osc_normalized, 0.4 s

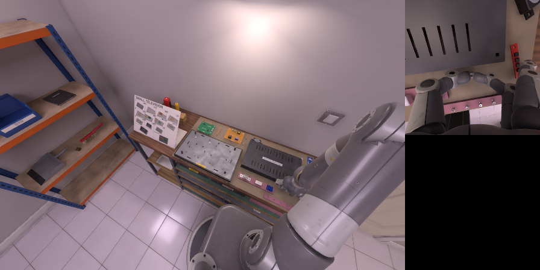R 467 -153 880, 16 -13 -98, -15 -98 10, 5, tips 0 -16 158, 30 111 168, 0 12 161, -30 112 167. Base. Head 28 52. Camera 7 191 1742, 54 29 -79, 47 -88 0

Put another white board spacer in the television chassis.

[-0.012, 0.393, 0.228, 0.003, -0.002, 0.039, 1.00, 0.000, 0.000, 0.000, 0.000, 0.000, 0.000, 0.000, 0.000, 0.000, 0.000, 0.000, 0.000, 0.000, 0.000, 0.000, 0.000, 0.000]
